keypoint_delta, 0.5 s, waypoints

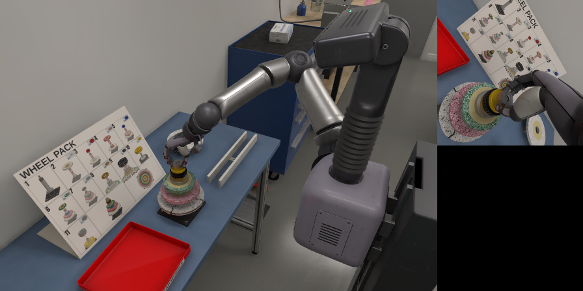R -125 606 744, 1 100 0, -95 1 30, 22, tips 14 22 104, 20 56 105, 5 56 105, -9 36 47. Base. Camera 806, 0 59 81, 100 0 0

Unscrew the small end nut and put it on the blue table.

R501499501479501531518501471t501527489i498486495m500488495r500500500 B500500500
